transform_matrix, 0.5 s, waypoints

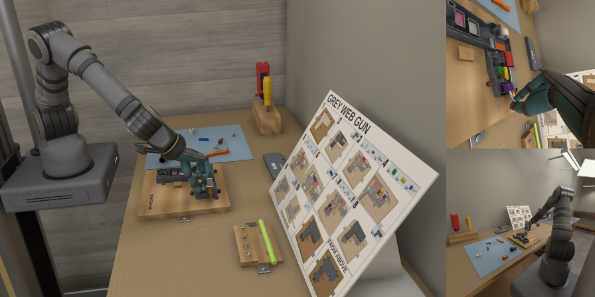R 451 -264 57, 14 -26 -95, 83 55 -2, 0, tips 13 32 105, 14 47 106, 5 37 59. Base. Camera 450 -1081 535, 7 90 -42, 99 -10 -6
matrix: -0.533 0.834 0.143 0.451 0.793 0.551 -0.260 -0.264 -0.296 -0.025 -0.955 0.057; gripper: 0.000; thumb: 0.013 0.032 0.105; index: 0.014 0.047 0.106; middle: 0.005 0.037 0.059
base: 0.000 0.000 0.000

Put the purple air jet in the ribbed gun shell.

matrix: -0.501 0.848 0.174 0.450 0.823 0.529 -0.209 -0.263 -0.269 0.038 -0.962 0.051; thumb: 0.013 0.035 0.104; index: 0.014 0.043 0.105; middle: 0.005 0.037 0.060
